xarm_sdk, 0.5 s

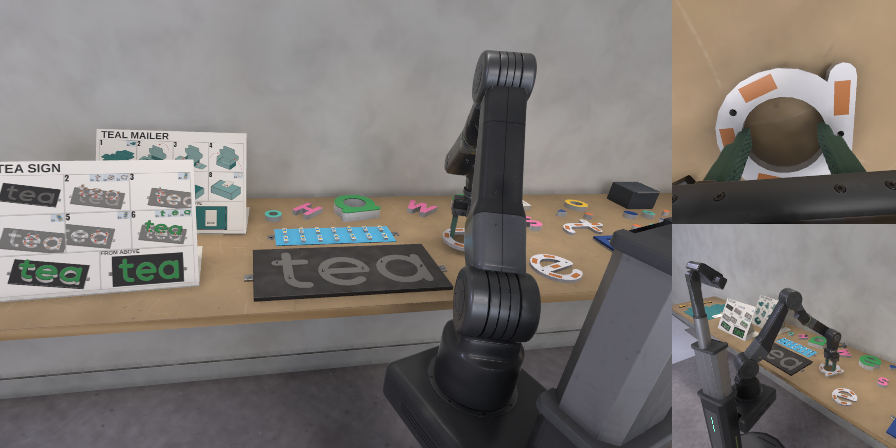R 472 -351 30, 0 0 -100, -64 -77 0, 67. Base. Camera -321 523 586, 79 -43 -44, -45 -89 6
arm.set_servo_cartesian([471.9, -350.8, 29.9, -179.9, 0.2, -39.4])
arm.set_gripper_position(516)
base.move(0.0, 0.0, 0.0)

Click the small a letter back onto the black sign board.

arm.set_servo_cartesian([460.1, -278.1, 82.2, -179.9, 0.2, -31.9])
arm.set_gripper_position(660)
base.move(-0.2, 0.0, 0.0)
